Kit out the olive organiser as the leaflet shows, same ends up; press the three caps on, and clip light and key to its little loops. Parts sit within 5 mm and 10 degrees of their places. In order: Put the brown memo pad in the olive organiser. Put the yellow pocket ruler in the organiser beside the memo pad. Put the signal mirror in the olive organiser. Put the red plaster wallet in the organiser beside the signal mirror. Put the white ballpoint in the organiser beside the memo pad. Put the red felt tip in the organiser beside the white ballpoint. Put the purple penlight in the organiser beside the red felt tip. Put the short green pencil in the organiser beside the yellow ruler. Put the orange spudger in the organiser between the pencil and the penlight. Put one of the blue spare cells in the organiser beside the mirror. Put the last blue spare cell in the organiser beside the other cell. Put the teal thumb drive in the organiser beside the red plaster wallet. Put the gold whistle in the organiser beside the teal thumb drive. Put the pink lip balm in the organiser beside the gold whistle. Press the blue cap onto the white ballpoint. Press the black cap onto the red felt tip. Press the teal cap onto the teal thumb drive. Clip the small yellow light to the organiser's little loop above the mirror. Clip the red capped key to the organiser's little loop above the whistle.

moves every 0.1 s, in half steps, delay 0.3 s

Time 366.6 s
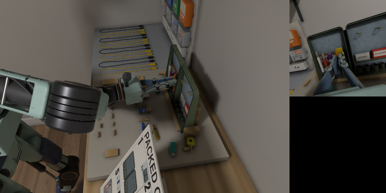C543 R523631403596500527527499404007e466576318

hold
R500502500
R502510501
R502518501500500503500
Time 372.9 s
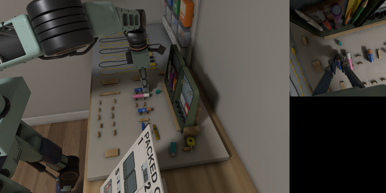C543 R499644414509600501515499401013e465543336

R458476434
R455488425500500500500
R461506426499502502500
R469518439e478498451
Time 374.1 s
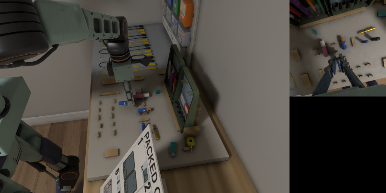C543 R485641391508600500515499401013e454534315

R502520501502504501500
R502516501
R500514500500502500500
R501514498
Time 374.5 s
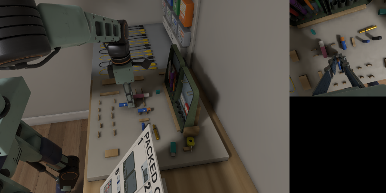C543 R485643390508600501513500401013e455535315

hold
R500502500500500500510
R500500500500500500509
hold
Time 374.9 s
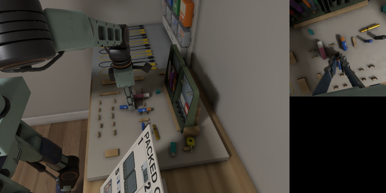C543 R485646391508600501512500401013e456537316

hold
hold
hold
R500482500
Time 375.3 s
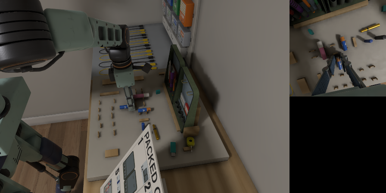C543 R485646391508600501512500401022e456537316

R500466500499500502504
R498468499497496515500e502506497
R497480498495494531512e519534504
R496488499494496540500
R494490501494498540500
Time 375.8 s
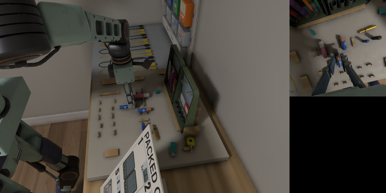C543 R485642390506600500512499401025e455535315

R495492504495498531500
R497494500497500522500
R498498499
R500502500499500504500
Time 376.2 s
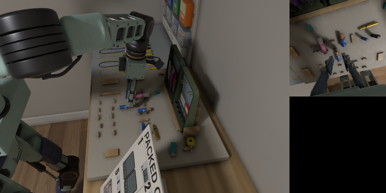C543 R484639390479598496515500401034e460543318

hold
hold
hold
R502514501500502497500
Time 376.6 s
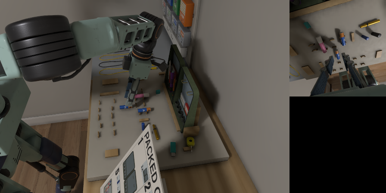C543 R484638390471595495515500401034e462546321

R502530501498504499500
R502536501
R503530500
R500518500
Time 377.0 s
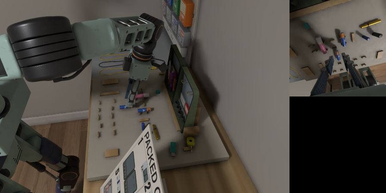C543 R484642391471596495514499401034e463547322

hold
hold
R500500500501500498475
hold
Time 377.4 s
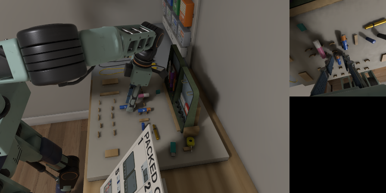C543 R484646391471596495514499401034e464550322

R500500500500500500500
hold
R500500500
hold
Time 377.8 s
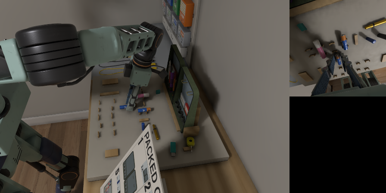C543 R484646391471596496514499401018e464549322

R500500500500500500496
R500500500500500500504
hold
hold
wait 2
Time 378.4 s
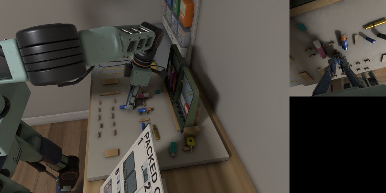C543 R484646391471596495514499401013e464549322

R503482500500502497500
R510464500500502490500e489476492
R526458501498506474500
R542460503495510458500
R552464502495510448500
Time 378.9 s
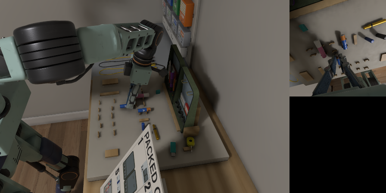C543 R485643391473596496513499401013e463548322

R554468499494508442500e464426509
R555472495494506442500e466434518
R554476496494504442500e470440528
R551478497494498442500e477452530
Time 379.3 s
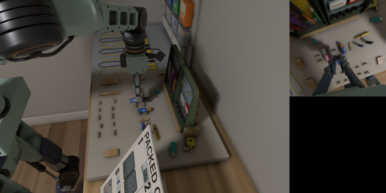C543 R494635391505600493505493400013e458535321

R548480494497492442500e483466525
R543484491500486444500e490484508
R540488491503480446500e500504490
R535492492506474450500e508522471
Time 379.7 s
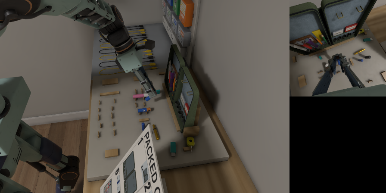C543 R506630390547588489500487401013e451522327

R530492492509472455500e511538454
R526494491511472459500e510552436
R523496492514470463500e507562424
R519498494515466469500e493562412
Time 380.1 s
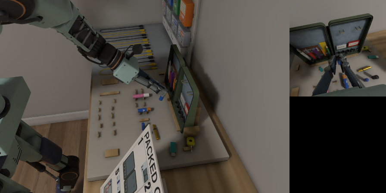C543 R513628388577564502512489401013e451522325

R516500491516462474500e476560402
R511502491515458481500e459554398
R510504490514456488500e448554400
R506506487511460488500e446562406
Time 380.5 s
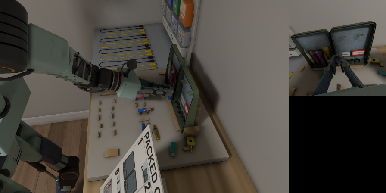C543 R518627386587539531535494407013e450537304

R504506488510464490500
R504504491509472491500
R506506492506482492500
R505504496503490492500
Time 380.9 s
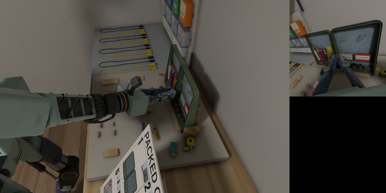C543 R519629384576528558561498421013e439550284

R506502499
hold
hold
hold
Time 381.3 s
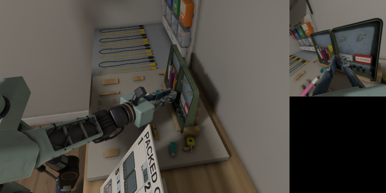C543 R520630383572523566568498427013e434559278

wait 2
R509502501
R516506501
R519506501
R517506500
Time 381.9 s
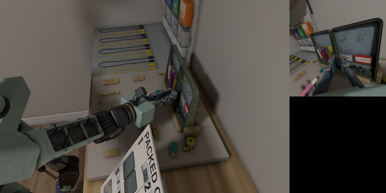C543 R520630383572523566568498427013e435560278

R510508500499498502500
R504512501
R502512501
R499512502
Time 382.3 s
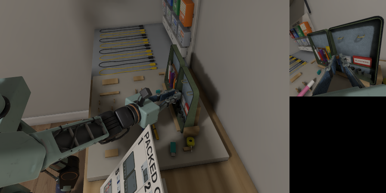C543 R524631383572523566568498427013e436562278

R500512500
R500514500
hold
hold
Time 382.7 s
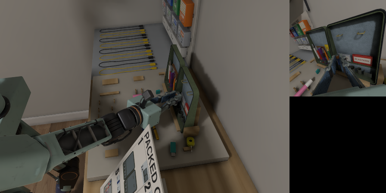C543 R524633383571523566569498427013e436564278

hold
R500506500
R500510500
R500508500
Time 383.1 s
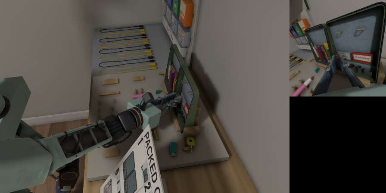C543 R524635384571523566569498427013e437566278

R500502500500500500510
R500500500500500500505
hold
R500500500
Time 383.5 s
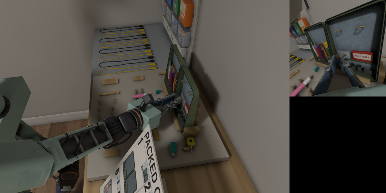C543 R524637384571523566569498427013e437568278

hold
hold
R486496488
R475492480500504500500
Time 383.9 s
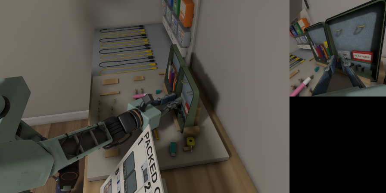C543 R524637384571523566569498427018e437568278

R479490485497516500500
R488492496494528501503
R492500501490540503500e560452561
R492504501487548505500
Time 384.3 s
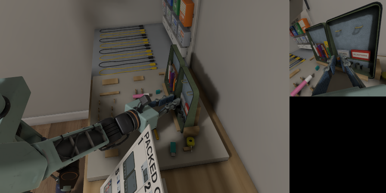C543 R521635381573523564566498425018e435564278

R489508502482544515500
R486510502483538525500
R486508502484536533500
R485508504485532538503
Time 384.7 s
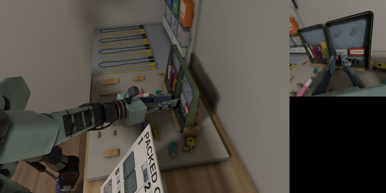C543 R519635381587530538542493410021e448555292

R482506505489528541500
R481504503491526545504
R478506504494522547500
R477504506496516551500
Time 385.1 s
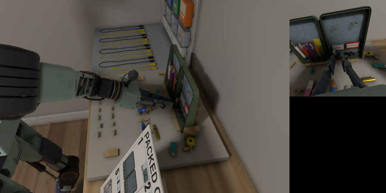C543 R516637381585551515523490403022e454545304

R475502504498510552500
R475500504499504553500e486474510
R474500506503500556500e499504494
R474500506503500556500e514526490
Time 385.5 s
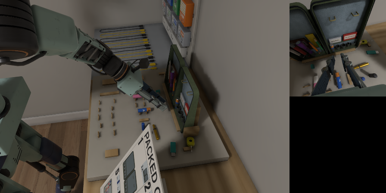C543 R512638382563577499511490401025e452530315

R475498504502498553500e523540494
R475500504501496547500e527546500
R481500503500496534500
R488504504501498520500
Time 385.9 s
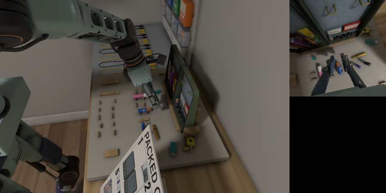C543 R507637383528596499512495401025e452529315

R493504503500500510500
R497504500500500503500
hold
hold
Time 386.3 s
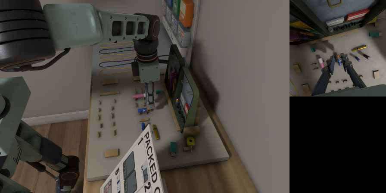C543 R503638384501600500515500401025e457538316

hold
R503514500
R504528498500498500500
R503534500
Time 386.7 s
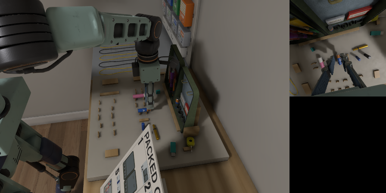C543 R503638384501600500515500401025e457538316

R500530500
R500518500
hold
hold
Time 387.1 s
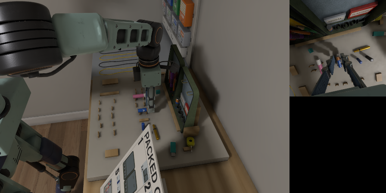C543 R503643384500600500516500401025e458540316

R500500500500500500483
hold
hold
hold
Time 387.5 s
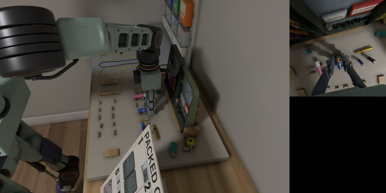C543 R503645384501600500516500401025e459541316

hold
hold
R501482498500500497500
R502466497499500494500
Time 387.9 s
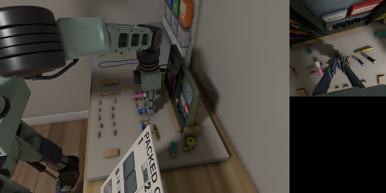C543 R503645384501600500516500401013e459541316

R510466485497502481500
R522474476495506465500e467448491
R534476475494508452500e463442496
R541476480498508447500e467444506
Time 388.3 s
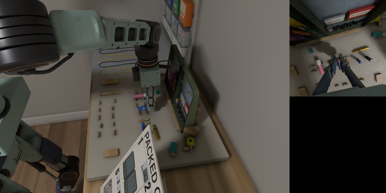C543 R504640383508600499515498401013e456536316

R537480489501504447500e471454509
R525484496504498449500e481474503
R519488501506496450500e495498494
R518490503506496450500e510524485
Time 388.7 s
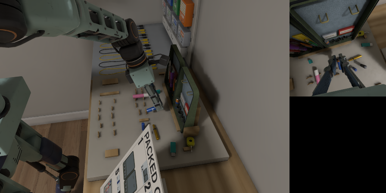C543 R511636379539592496508492401013e450526315

R518488503507496449500e522548479
R517488504510496448500e532566476
R515486506512494445500e538582478
R515486503510494444500e540594484
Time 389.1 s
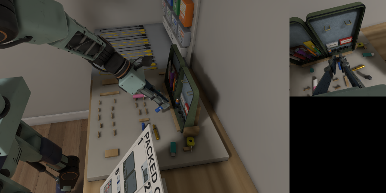C543 R515633379570571500508492401013e448525314

R513486502510496444500
R510488502512496445500
R509490501511498449500
R510492500509498455500
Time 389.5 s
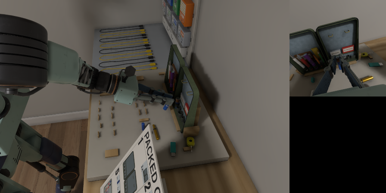C543 R518630379592538508510496401013e456542310

R508496499506500467500
R507500500503500478500
R506500499501500488500
hold
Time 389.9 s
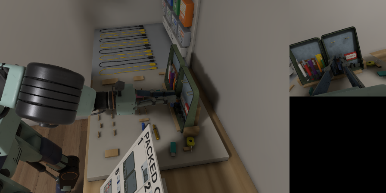C543 R520628379599501512512501401013e463565312

hold
R502500501500500500500
hold
hold
hold
